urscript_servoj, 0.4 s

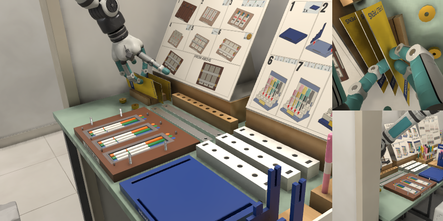R joints -13 23 109 -11 26 -86, 643 111 87, 37 0 -93, -29 95 -12, 158, tips 0 -126 121, 17 -6 147, 11 15 147, -69 95 129, -1 0 143. Torso joints 571. Base. Camera 205 -822 392, 45 81 -39, 85 -52 -9
servoj([-0.2215, 0.4080, 1.9082, -0.1900, 0.4565, -1.5070])
rq_move(0)
set_thumb([0.000, -0.126, 0.121])
set_index([0.017, -0.006, 0.147])
set_middle([0.011, 0.015, 0.147])
set_ring([-0.069, 0.095, 0.129])
set_little([-0.001, 0.000, 0.143])
set_torso([0.571])
set_base([0.000, 0.000, 0.0000])

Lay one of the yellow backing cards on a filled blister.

servoj([-0.1557, 0.2349, 2.0422, -0.1856, 0.5197, -1.3694])
set_thumb([0.000, -0.126, 0.122])
set_index([0.019, -0.004, 0.146])
set_middle([0.012, 0.014, 0.146])
set_little([0.003, 0.001, 0.139])
set_base([0.000, 0.000, 0.0004])
